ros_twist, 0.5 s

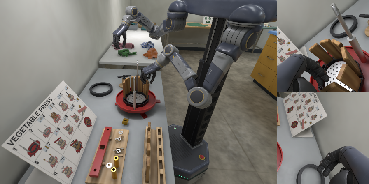R 397 -380 361, 0 0 -100, 97 26 0, 27, tips 15 26 125, 24 68 126, 6 68 125, -10 41 66, -21 39 60. L 323 -111 199, 1 -2 -100, -86 52 -2, 22, tips 15 -28 124, 24 -64 125, 7 -65 125, -10 -41 59, -22 -40 54. Base. Camera 755 598 666, -38 -74 -55, -89 45 1

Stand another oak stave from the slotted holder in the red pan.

right_twist: {linear: {x: 0.000, y: 0.000, z: 0.000}, angular: {x: 0.00, y: 0.00, z: 0.00}}
right_gripper: {position: 0.027}
right_thumb: {thumb_x: 0.000, thumb_y: 0.000, thumb_z: 0.000}
right_index: {index_x: 0.000, index_y: 0.000, index_z: 0.000}
right_middle: {middle_x: 0.000, middle_y: 0.000, middle_z: 0.000}
right_ring: {ring_x: 0.000, ring_y: 0.000, ring_z: 0.000}
right_little: {little_x: 0.000, little_y: 0.000, little_z: 0.000}
left_twist: {linear: {x: 0.068, y: 0.136, z: 0.036}, angular: {x: 0.01, y: 0.01, z: 0.00}}
left_gripper: {position: 0.023}
left_thumb: {thumb_x: 0.000, thumb_y: 0.000, thumb_z: 0.000}
left_index: {index_x: 0.000, index_y: 0.000, index_z: 0.000}
left_middle: {middle_x: 0.000, middle_y: 0.000, middle_z: 0.000}
left_ring: {ring_x: 0.000, ring_y: 0.000, ring_z: 0.007}
left_little: {little_x: -0.001, little_y: 0.000, little_z: 0.004}
cmd_vel: {linear: {x: 0.000, y: 0.000}, angular: {z: 0.000}}
